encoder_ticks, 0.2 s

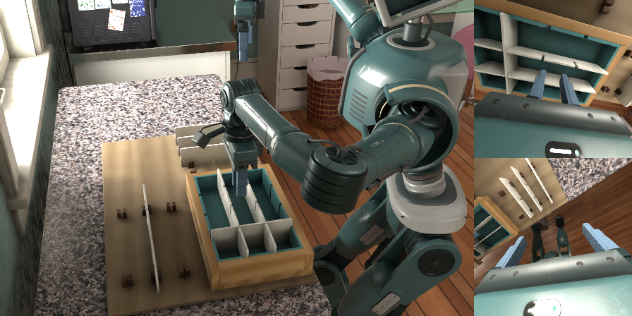R joints 133 32 -102 97 -53 97 -116, 399 -121 278, 0 0 -100, 0 -100 0, 110. L joints 110 60 -100 121 -78 91 -101, 378 238 110, 0 1 -100, 32 -95 -1, 28. Torso joints 389. Base. Camera 285 1167 773, 9 -84 -54, -99 -11 0
3560,2416,885,3156,1445,3154,723,110,3296,2732,908,3429,1155,3086,901,28,389,0,0,2048

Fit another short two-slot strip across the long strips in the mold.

3560,2416,885,3155,1445,3155,723,110,3281,2622,918,3379,1163,3062,959,28,389,0,0,2048
